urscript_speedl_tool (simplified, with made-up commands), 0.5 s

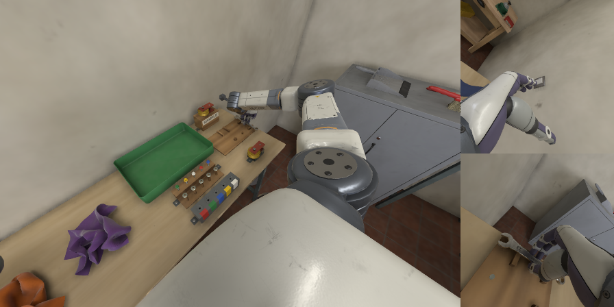R 90 564 700, 5 100 6, 66 -8 74, 13, tips 15 31 125, 24 60 125, 5 58 125, -10 43 56, -22 42 51. L -633 2 -145, -85 -9 52, 52 -29 80, 96, tips 15 12 123, 21 -106 124, 4 -106 125, -13 -107 122, -28 -104 102. Base. Head -47 51. Camera 594, 0 77 63, 100 0 0

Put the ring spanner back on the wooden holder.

right: speedl(in_tool([0.000, 0.000, 0.000, 0.00, 0.00, 0.00]), a=5)
right: rq_move(174)
right: set_thumb([0.000, -0.012, 0.000])
right: set_index([0.000, 0.016, 0.000])
right: set_middle([0.002, 0.020, 0.000])
right: set_ring([0.000, -0.005, 0.014])
right: set_little([0.000, -0.001, 0.011])
left: speedl(in_tool([0.000, 0.000, 0.000, 0.00, 0.00, 0.00]), a=5)
left: rq_move(0)
left: set_thumb([0.000, 0.000, 0.000])
left: set_index([0.000, 0.000, 0.000])
left: set_middle([0.000, 0.000, 0.000])
left: set_ring([0.000, 0.000, 0.000])
left: set_little([0.000, 0.000, 0.000])
set_base([0.000, 0.000, 0.000])
set_head([0.00, 0.00])
